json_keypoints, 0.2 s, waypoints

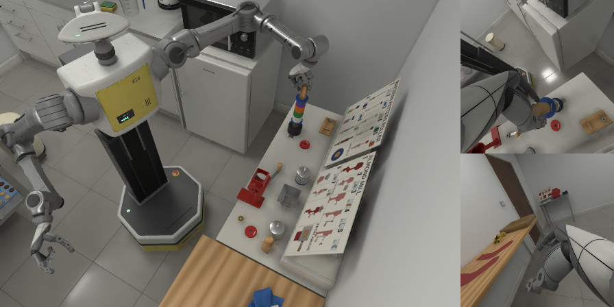R 309 -527 946, 85 17 -49, 24 -97 7, 48, tips 11 7 134, 16 95 136, 7 47 80, -11 44 71. L 479 642 1098, 40 13 -91, 87 27 42, 21, tips 14 -25 134, 17 -76 136, 7 -48 68, -11 -47 60. Base. Camera 983 -332 2064, -41 41 -81, 71 70 -1
{"right": {"points": [206.2, -548.0, 1004.7, 300.5, -494.1, 943.5, 316.8, -560.1, 948.4], "thumb": [11.4, 6.7, 133.9], "index": [16.3, 94.8, 135.8], "middle": [6.9, 47.2, 79.8], "ring": [-10.6, 43.7, 71.4]}, "left": {"points": [430.5, 626.9, 1207.4, 496.3, 647.4, 1107.0, 460.8, 636.5, 1089.9], "thumb": [14.4, -25.0, 134.0], "index": [17.4, -75.9, 135.8], "middle": [6.6, -48.5, 68.3], "ring": [-10.7, -46.7, 60.3]}, "base": [0.0, 0.0, 0.000]}

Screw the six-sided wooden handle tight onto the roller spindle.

{"right": {"points": [206.2, -548.2, 1004.5, 300.6, -494.2, 943.4, 316.9, -560.2, 948.2], "thumb": [11.5, 6.4, 134.0], "index": [16.5, 94.9, 135.8], "middle": [6.9, 47.2, 79.9], "ring": [-10.6, 43.6, 71.1]}, "left": {"points": [443.2, 606.2, 1207.0, 496.0, 656.4, 1108.4, 463.0, 625.2, 1087.5], "thumb": [13.7, -18.3, 134.0], "index": [17.0, -83.2, 135.7], "middle": [6.6, -46.3, 76.7], "ring": [-10.7, -45.0, 66.2]}, "base": [-0.1, -0.1, 0.000]}
